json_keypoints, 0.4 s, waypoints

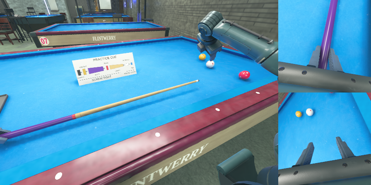R 516 -600 225, 32 -65 -69, -90 3 -44, 60. L 537 312 37, 1 -62 -79, -100 0 -1, 23. Base. Head -24 36. Camera 110 -35 416, 74 -33 -59, -41 -91 0
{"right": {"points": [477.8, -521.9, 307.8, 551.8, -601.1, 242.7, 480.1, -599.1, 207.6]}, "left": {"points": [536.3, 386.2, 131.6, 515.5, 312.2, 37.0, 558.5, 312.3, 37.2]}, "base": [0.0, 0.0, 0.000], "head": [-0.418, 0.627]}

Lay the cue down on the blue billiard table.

{"right": {"points": [477.8, -522.8, 307.4, 551.8, -602.1, 242.3, 480.2, -600.0, 207.2]}, "left": {"points": [536.5, 385.2, 114.4, 526.8, 312.2, 19.1, 547.2, 312.3, 19.1]}, "base": [0.1, -0.1, 0.000], "head": [-0.416, 0.627]}
